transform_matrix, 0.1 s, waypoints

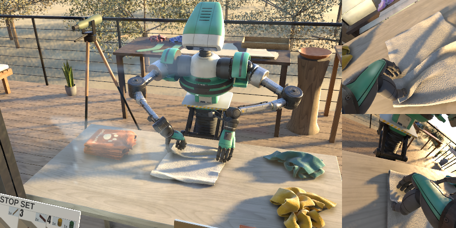R 457 -70 831, -7 -12 -99, -86 51 -1, 43, tips 15 18 124, 21 76 125, 4 75 125, -12 76 122, -27 78 109. L 449 168 828, -17 -21 -96, -98 -8 19, 43, tips 15 -17 124, 21 -75 125, 4 -76 125, -12 -81 121, -27 -78 109. Base. Camera 1795 398 1733, -84 -30 -45, -32 95 -4
right matrix: -0.506 -0.860 -0.065 0.457 -0.852 0.510 -0.121 -0.070 0.137 -0.005 -0.991 0.831; gripper: 0.043; thumb: 0.015 0.018 0.124; index: 0.021 0.076 0.125; middle: 0.004 0.075 0.125; ring: -0.012 0.076 0.122; little: -0.027 0.078 0.109
left matrix: 0.120 -0.978 -0.173 0.449 -0.973 -0.081 -0.215 0.168 0.196 0.194 -0.961 0.828; gripper: 0.043; thumb: 0.015 -0.017 0.124; index: 0.021 -0.075 0.125; middle: 0.004 -0.076 0.125; ring: -0.012 -0.081 0.121; little: -0.027 -0.078 0.109
base: 0.000 0.000 0.000

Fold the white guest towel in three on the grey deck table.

right matrix: -0.522 -0.853 -0.031 0.465 -0.846 0.521 -0.115 -0.073 0.114 -0.034 -0.993 0.828; thumb: 0.015 0.017 0.124; middle: 0.004 0.076 0.125; ring: -0.012 0.075 0.122
left matrix: 0.166 -0.983 -0.075 0.456 -0.975 -0.152 -0.162 0.170 0.148 0.100 -0.984 0.826; thumb: 0.015 -0.018 0.124; index: 0.021 -0.076 0.125; middle: 0.004 -0.077 0.125; ring: -0.013 -0.077 0.121; little: -0.028 -0.077 0.109
base: 0.000 0.001 0.000
